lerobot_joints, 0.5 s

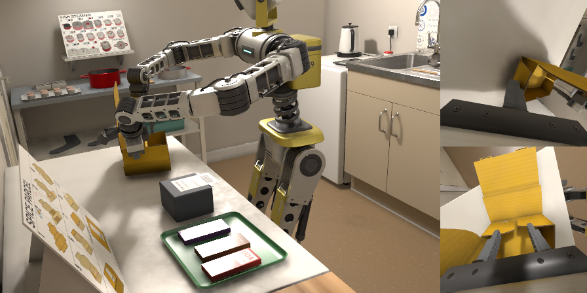R joints 79 41 -89 94 -99 84 -32, 473 -182 929, 2 0 -100, -100 7 -2, 55. L joints 78 37 -87 70 -65 70 -155, 529 128 953, -7 -57 -82, 2 -82 57, 0. Torso joints 457. Base. Camera 611 1445 1434, -24 -91 -34, -96 28 -6
{"right_j1.pos": 79.5, "right_j2.pos": 40.7, "right_j3.pos": -89.3, "right_j4.pos": 94.0, "right_j5.pos": -99.3, "right_j6.pos": 83.9, "right_j7.pos": -32.0, "right_grip.pos": 50, "left_j1.pos": 78.1, "left_j2.pos": 37.0, "left_j3.pos": -86.6, "left_j4.pos": 70.0, "left_j5.pos": -64.7, "left_j6.pos": 69.6, "left_j7.pos": -155.1, "left_grip.pos": 0, "t1.pos": 456.8, "forward.pos": 0.0, "left.pos": 0.0, "turn_left.pos": 0.0}

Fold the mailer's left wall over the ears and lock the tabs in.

{"right_j1.pos": 78.4, "right_j2.pos": 40.1, "right_j3.pos": -89.9, "right_j4.pos": 92.5, "right_j5.pos": -99.2, "right_j6.pos": 83.1, "right_j7.pos": -33.0, "right_grip.pos": 51, "left_j1.pos": 89.6, "left_j2.pos": 22.7, "left_j3.pos": -97.1, "left_j4.pos": 79.7, "left_j5.pos": -81.7, "left_j6.pos": 75.4, "left_j7.pos": -131.0, "left_grip.pos": 64, "t1.pos": 456.1, "forward.pos": 0.0, "left.pos": 0.1, "turn_left.pos": 0.0}
